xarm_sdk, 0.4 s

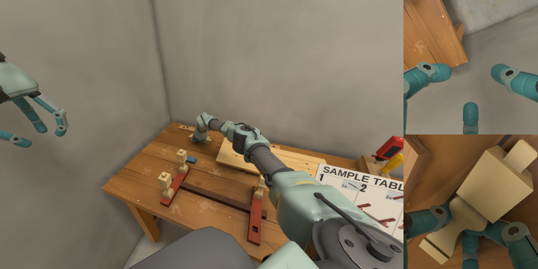R 754 -356 15, 45 -7 -89, -71 57 -41, 12, tips 0 -24 145, -3 3 141, -13 7 141. L 510 175 398, 0 0 -100, -76 65 0, 48, tips 0 32 146, 28 -16 147, -28 -16 146. Base. Head -27 36. Camera 105 -41 583, 72 -37 -59, -46 -89 0
right.set_servo_cartesian([753.5, -356.1, 14.5, -155.1, 12.0, -123.3])
right.set_gripper_position(73)
right.move_thumb(0.0, -23.6, 144.7)
right.move_index(-3.3, 2.7, 141.4)
right.move_middle(-12.8, 6.8, 141.1)
left.set_servo_cartesian([510.1, 174.8, 398.2, 179.9, -0.1, -130.3])
left.set_gripper_position(290)
left.move_thumb(0.0, 32.3, 146.4)
left.move_index(27.9, -15.7, 146.6)
left.move_middle(-27.9, -16.2, 146.3)
base.move(0.0, 0.0, 0.0)
head.move(-27.5, 35.6)

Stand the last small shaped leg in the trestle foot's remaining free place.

right.set_servo_cartesian([753.2, -356.4, 47.2, -155.0, 12.0, -123.3])
right.set_gripper_position(0)
right.move_thumb(0.0, -14.5, 141.7)
right.move_index(-8.3, -5.4, 137.3)
right.move_middle(-8.8, 5.5, 140.0)
left.set_servo_cartesian([509.7, 174.9, 398.4, 179.9, -0.1, -130.3])
left.set_gripper_position(292)
left.move_thumb(0.0, 32.9, 146.1)
left.move_index(27.7, -16.0, 147.1)
left.move_middle(-28.4, -15.8, 146.6)
head.move(-27.3, 35.6)
